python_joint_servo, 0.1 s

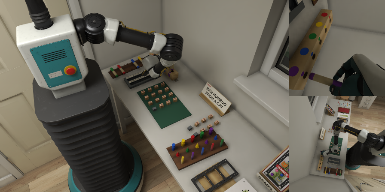R joints -61 61 100 -41 -62 75, 162 -618 889, -15 -83 -54, 98 -21 5, 2, tips 15 34 124, 16 60 125, 6 44 69, -10 40 61, -21 38 55. Torso joints 440. Base. Camera -881 -93 1850, 65 -20 -74, -36 -93 -7
arm.servo_j([-1.067, 1.059, 1.744, -0.714, -1.087, 1.306])
arm.gripper.move(0.002)
arm.move_thumb(0.015, 0.034, 0.124)
arm.move_index(0.016, 0.060, 0.125)
arm.move_middle(0.006, 0.044, 0.069)
arm.move_ring(-0.010, 0.040, 0.061)
arm.move_little(-0.021, 0.038, 0.055)
torso.move(0.440)
base.move(0.000, 0.000, 0.000)

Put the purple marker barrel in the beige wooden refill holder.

arm.servo_j([-0.986, 0.966, 1.714, -0.759, -1.066, 1.193])
arm.gripper.move(0.000)
arm.move_thumb(0.017, 0.047, 0.121)
arm.move_index(0.018, 0.048, 0.122)
arm.move_little(-0.020, 0.038, 0.055)
